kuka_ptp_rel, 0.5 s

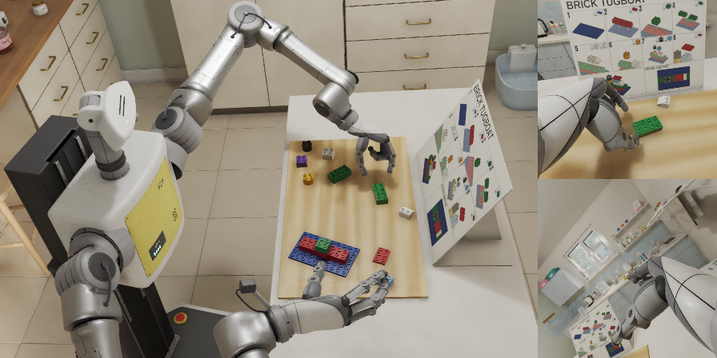R joints 40 59 -6 107 -99 39 -105, 634 -177 343, 23 96 -14, 97 -21 15, 104, tips 9 -10 133, 25 112 135, 7 113 135, -11 113 131. L joints 104 99 -122 107 -92 20 -117, 588 395 70, 18 -46 -87, -93 -36 0, 34, tips 13 -16 134, 16 -85 135, 7 -47 80, -11 -43 71. Torso joints 600. Camera 790 -843 1216, -29 68 -68, 95 29 -11

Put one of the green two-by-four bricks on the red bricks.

R: PTP_REL {A1 -0.01, A2 -0.06, A3 -0.03, A4 -0.14, A5 0.10, A6 -0.02, A7 -0.17}
L: PTP_REL {A1 -1.17, A2 -2.89, A3 0.27, A4 0.39, A5 -7.27, A6 -1.20, A7 9.07}
L: GRIP(29.9)
L: SET_thumb({thumb_x 0.3, thumb_y -2.9, thumb_z 0.0})
L: SET_index({index_x 0.0, index_y 4.3, index_z 0.1})
